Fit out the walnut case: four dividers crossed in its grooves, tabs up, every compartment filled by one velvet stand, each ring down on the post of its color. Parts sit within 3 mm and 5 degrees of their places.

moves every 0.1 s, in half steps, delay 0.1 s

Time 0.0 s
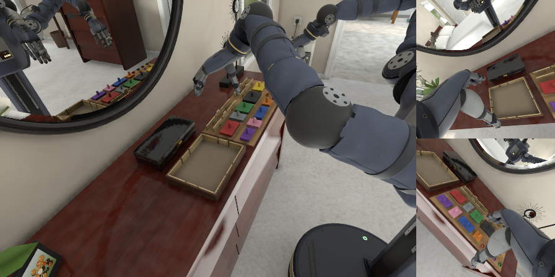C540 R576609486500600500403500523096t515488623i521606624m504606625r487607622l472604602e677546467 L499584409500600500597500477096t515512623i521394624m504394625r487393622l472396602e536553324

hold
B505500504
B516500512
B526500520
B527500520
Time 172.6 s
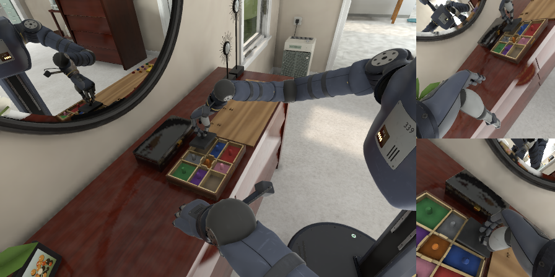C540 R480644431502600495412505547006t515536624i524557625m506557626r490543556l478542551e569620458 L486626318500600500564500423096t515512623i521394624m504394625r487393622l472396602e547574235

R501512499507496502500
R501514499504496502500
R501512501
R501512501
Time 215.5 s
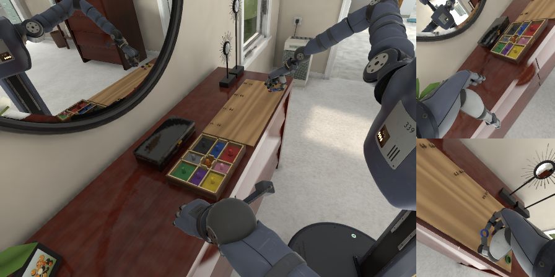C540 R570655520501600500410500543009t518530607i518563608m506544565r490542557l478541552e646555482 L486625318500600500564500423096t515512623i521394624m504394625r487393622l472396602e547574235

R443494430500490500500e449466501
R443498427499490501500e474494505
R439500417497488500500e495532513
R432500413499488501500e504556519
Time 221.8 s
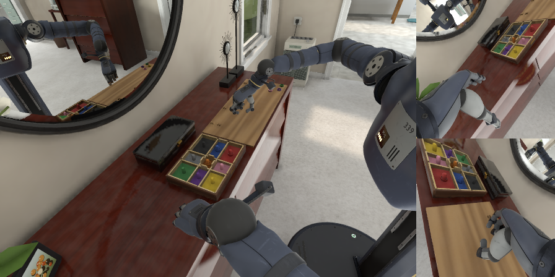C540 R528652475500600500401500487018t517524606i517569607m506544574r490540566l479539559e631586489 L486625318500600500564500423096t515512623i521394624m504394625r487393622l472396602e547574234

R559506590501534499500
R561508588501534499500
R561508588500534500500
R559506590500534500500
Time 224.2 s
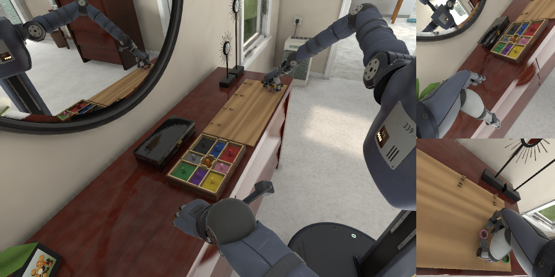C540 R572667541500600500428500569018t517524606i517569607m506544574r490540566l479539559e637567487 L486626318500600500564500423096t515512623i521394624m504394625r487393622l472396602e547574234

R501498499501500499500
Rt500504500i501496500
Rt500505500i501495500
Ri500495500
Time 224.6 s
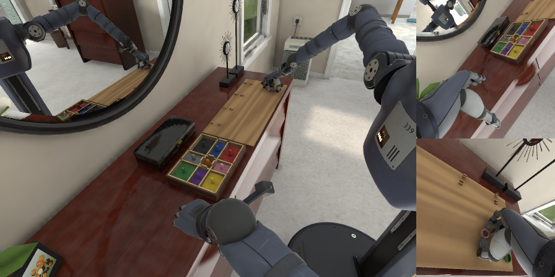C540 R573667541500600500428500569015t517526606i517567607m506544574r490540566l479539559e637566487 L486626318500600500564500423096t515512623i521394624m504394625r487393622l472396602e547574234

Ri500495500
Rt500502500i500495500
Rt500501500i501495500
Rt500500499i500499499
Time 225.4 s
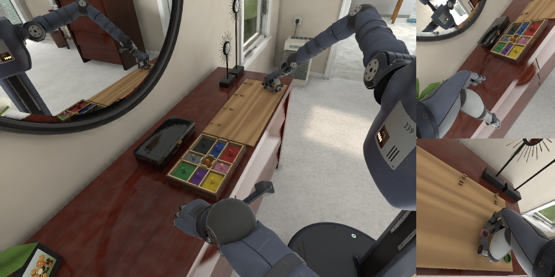C540 R573667541500600500428500569010t518529606i518563608m506544571r490540563l479539557e637566487 L486626318500600500564500423096t515512623i521394624m504394625r487393622l472396602e547574234

Ri501495498m500500497r500500497l500500498
Rm500500497r500500497l500500498
R500500500m500500497r500501498l500500498
R500490500
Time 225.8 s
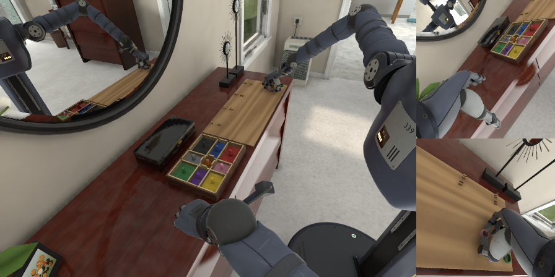C540 R573667541500600500428500569009t518529607i518563608m507544567r490540560l479539554e637566487 L486626318500600500564500423096t515512623i521394624m504394625r487393622l472396602e547574234

R499476499m500501498r499501499l500501499
R492458486
R483450467500496500500m500500499r500501499l500501499
R471454445500494500500
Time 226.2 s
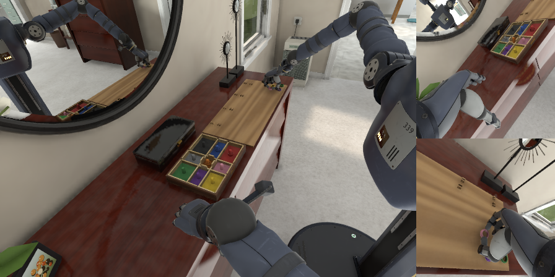C540 R571660539500600500427500569010t518529607i518563608m507545565r490541559l478541553e637559485 L486625318500600500564500423096t515512623i521394624m504394625r487393622l472396602e547574234

R460468425500492500500
R455484411499490499500r500501499
R452490408499490501500
R451496406499490501500
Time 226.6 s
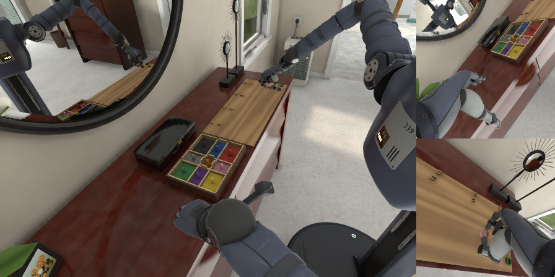C540 R563654523501600500423500564009t518529607i518563608m507544565r490542558l478541552e639555484 L486626318500600500564500423096t515512623i521394624m504394625r487393622l472396602e547574234

R449500405500490500500
R449502405500490500500
R449502405497490500500
R449500405497488500500
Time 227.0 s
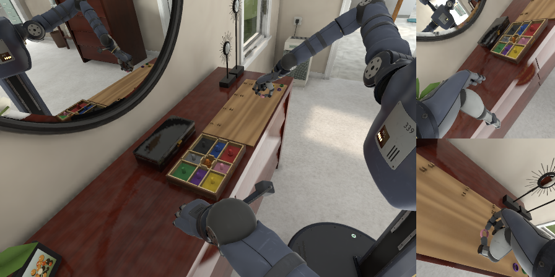C540 R552654502500600500419500558009t518529607i518563608m507544565r490542557l478541552e639563486 L486626318500600500564500423096t515512623i521394624m504394625r487393622l472396602e547574234

R451500404500486500500
R451500404500484500500
R449502405500482500500
R449502405500480500500
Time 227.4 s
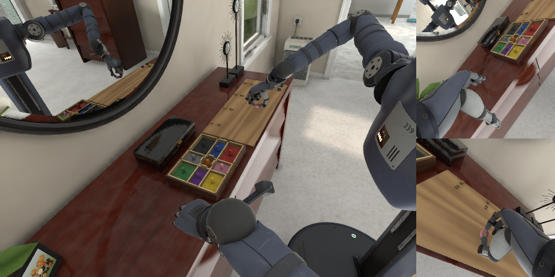C540 R541654482500600500413500549009t518529607i518563608m507544565r490542557l478541552e634578489 L486625318500600500564500423096t515512623i521394624m504394625r487393622l472396602e547574234

R449500405500476500500
R449500405499472501500
R449500405499470501500
R449500405500468500500
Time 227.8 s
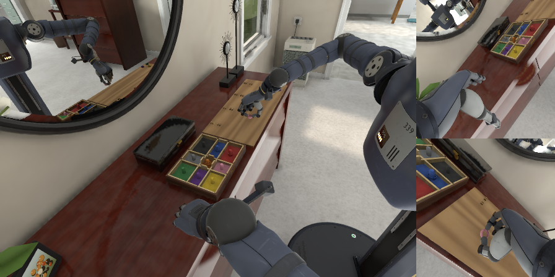C540 R530654461500600500405500532009t518529607i518563608m507544565r490542557l478541552e624599488 L486625318500600500564500423096t515512623i521394624m504394625r487393622l472396602e547574234

R449502405500466500500
R451502409500464500500
R452500411500462500500
R453500412500462500500
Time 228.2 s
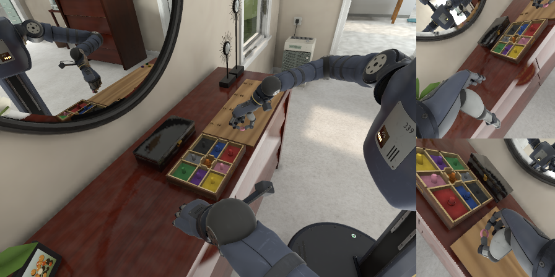C540 R519654441500600500400500506009t518529607i518563608m507544565r490542557l478541552e609614482 L486626318500600500564500423096t515512623i521394624m504394625r487393622l472396602e547574234

R455500414499464501500
R455500414499464501500e429526465
R455500414500462500500
R455500414500462500500
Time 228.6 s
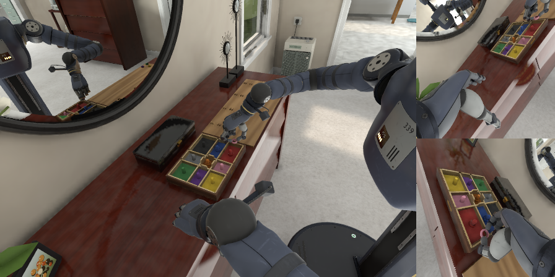C540 R509654422501600500402501478009t518529607i518563608m507544565r490542557l478541552e593621474 L486626318500600500564500423096t515512623i521394624m504394625r487393622l472396602e547574234

R456500415499464501500
R460500425499470501500
R467500438499474501500
R477500455500480500500
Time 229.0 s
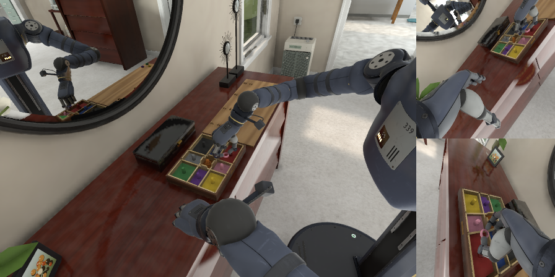C540 R500655405501600500411501454009t518529607i518563608m507544565r490542557l478541552e580624465 L486626318500600500564500423096t515512623i521394624m504394625r487393622l472396602e547574234

R485498470500488500500
R493500484499494501500
hold
hold
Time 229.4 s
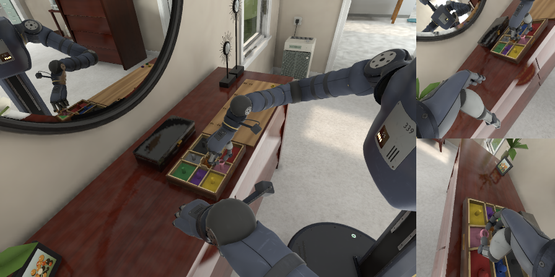C540 R497655399500600500415500447009t518529607i518563608m507544565r490542557l478541552e577624462 L486626318500600500564500423096t515512623i521394624m504394625r487393622l472396602e547574234

hold
R500504503500502500500
R500508503501502501500
R500508503
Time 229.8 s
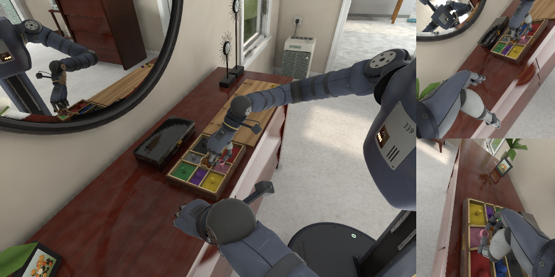C540 R497655399500600500415500448009t518529607i518563608m507544565r490542557l478541552e577624462 L486626318500600500564500423096t515512623i521394624m504394625r487393622l472396602e547574234

R501506501
R501508501
R500512500
R500514500
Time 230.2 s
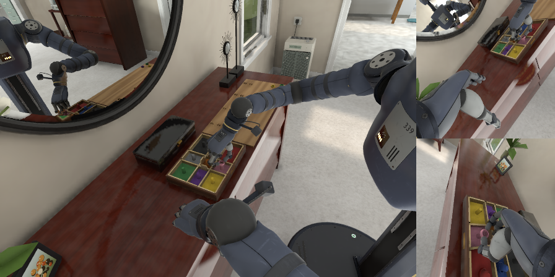C540 R497657400500600500415500448009t518529607i518563608m507544565r490542557l478541552e578625462 L486626318500600500564500423096t515512623i521394624m504394625r487393622l472396602e547574234

R500514500
R500514500
R500512500
R500508500
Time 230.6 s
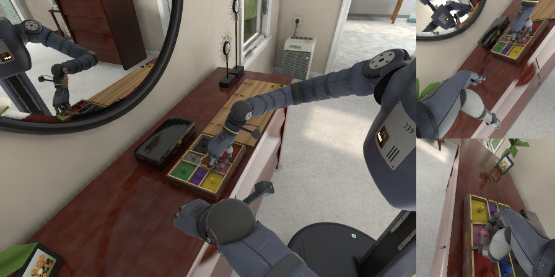C540 R497660400500600500415500448009t518529607i518563608m507544565r490542557l478541552e579626462 L486626318500600500564500423096t515512623i521394624m504394625r487393622l472396602e547574234

hold
hold
hold
Rt500502499i500497499
R500496500t499500500i500499500
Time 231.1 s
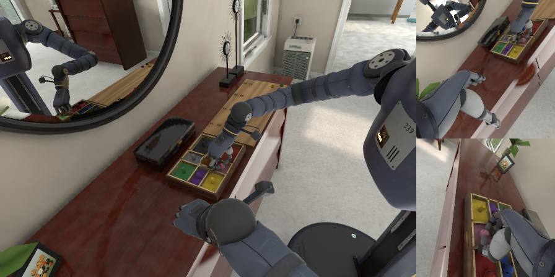C540 R497661400500600500415500448009t518529607i518563608m507544565r490542557l478541552e579626462 L486626318500600500564500423096t515512623i521394624m504394625r487393622l472396602e547574234

Rt500498500i500502500
R500492500t500497500i500503500
R503480500t500494500i499507500m500500502r500499502l500499501
R503464503t499496500m500499505r500498503l501498503
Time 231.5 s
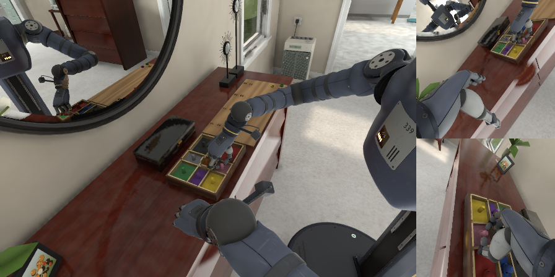C540 R497660400500600500415500448013t517527607i518565608m507544565r490542558l478541552e578626462 L486626318500600500564500423096t515512623i521394624m504394625r487393622l472396602e547574234

R511452520500504500500m500500506r500497504l501498503
R526450542500508500500m500500506r500498503l500499505
R543468566499514499500t500501499i500500499m500500504r500500502l500500503
R555488588499518499500m500500503r500500502l500501503
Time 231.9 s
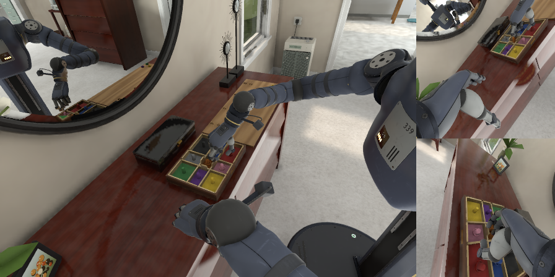C540 R501650406499600500413499451018t516524607i517570608m507544572r490539562l479539557e584621469 L486626318500600500564500423096t515512623i521394624m504394625r487393622l472396602e547574234

R561500597500520500500r500500502l500500502
R561504597500522500500r500500502e596460558
R561506597500520500500
R561506597500520497500r500501501
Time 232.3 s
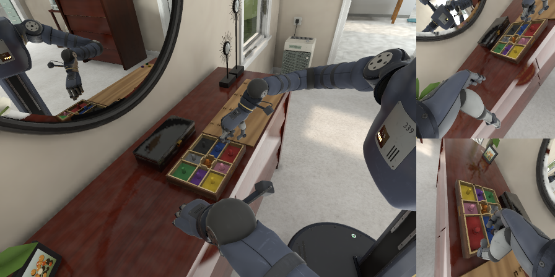C540 R514650426499600500406499466017t517525606i517570607m507544574r490539565l478539560e605613482 L486625318500600500564500423096t515512623i521394624m504394625r487393622l472396602e547574234

R561508597500520497500r500501501
R559506598500520500500
R559506598500520500500
R561506597500520500500
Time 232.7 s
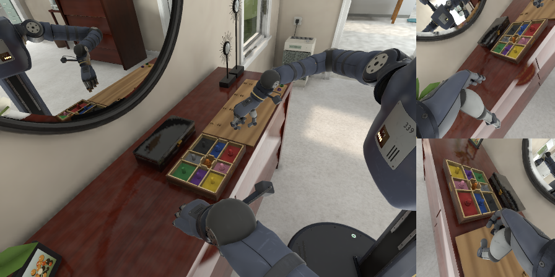C540 R527651448500600500402499480017t517525606i517570607m507544574r491540566l478539560e625596489 L486626318500600500564500423096t515512623i521394624m504394625r487393622l472396602e547574234

R561506597500522500500
R561506597499522499500
R561506597499520499500
R559506598500520500500
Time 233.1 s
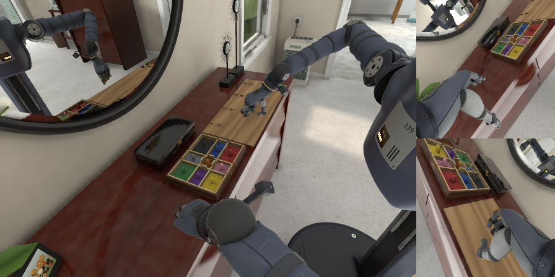C540 R540653469500600499400500496017t517525606i517570607m507544574r491540566l478539560e637571488 L486626318500600500564500423096t515512623i521394624m504394625r487393622l472396602e547574234

R559506598500520500500e526430481
R561508597501520499500
R561506597501522499500
R561506597500522500500
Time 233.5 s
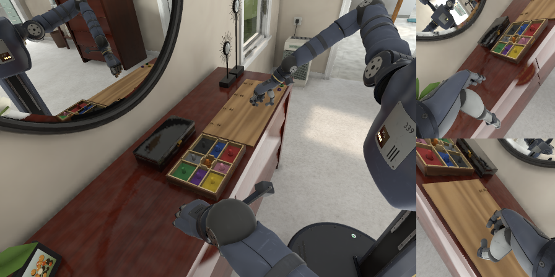C540 R553654490500600500401500511017t517525606i517570607m507544574r491540566l478539560e641557484 L486626318500600500564500423096t515512623i521394624m504394625r487393622l472396602e547574234

R560506600500520500500
R560506600500520500500
R561508597500520500500
R561508597500520500500
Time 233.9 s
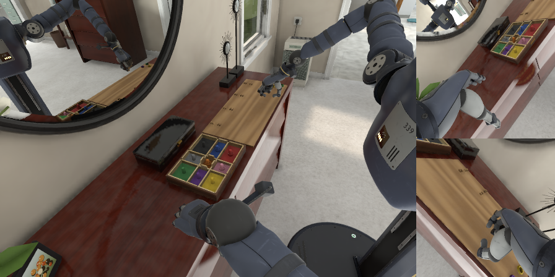C540 R566656511499600499404499527017t517525606i517570607m507544574r491540566l478539560e649560482 L486625318500600500564500423096t515512623i521394624m504394625r487393622l472396602e547574234

R561506597501520499500
R561506594501520499500
R554506584500518500500
R544504571500516500500
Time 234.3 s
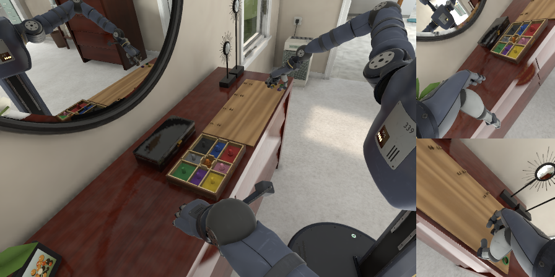C540 R579657532499600499409500541017t517525606i517570607m507544574r491540566l478539560e654567482 L486626318500600500564500423096t515512623i521394624m504394625r487393622l472396602e547574234

R532504552500512497500
R522502535501508499500
R511500517
hold
